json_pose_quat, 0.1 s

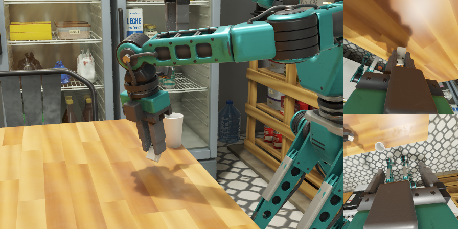R 423 -106 1023, 0 0 -100, 0 -100 0, 94. L 540 137 802, -20 -13 -97, 54 -84 0, 23. Camera 760 1101 1129, -25 -93 -25, -97 26 0
{"right": {"position": [0.423, -0.106, 1.023], "rotation": [0.000, 1.000, 0.000, 0.000], "gripper": 0.094}, "left": {"position": [0.540, 0.137, 0.802], "rotation": [0.034, 0.953, 0.278, -0.113], "gripper": 0.023}}

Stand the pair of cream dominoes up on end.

{"right": {"position": [0.423, -0.106, 1.022]}, "left": {"position": [0.527, 0.113, 0.800], "rotation": [0.087, 0.910, 0.336, -0.228], "gripper": 0.015}}
